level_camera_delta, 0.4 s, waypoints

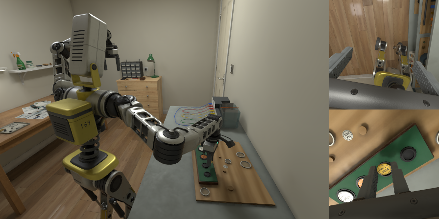R 196 521 593, 0 100 0, -51 0 -86, 25. L -365 138 1086, 0 100 0, 88 0 -47, 110. Base. Camera 591, -2 39 92, 100 4 0

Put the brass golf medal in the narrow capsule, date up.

R489519507500500500489 L500500500 B500500500
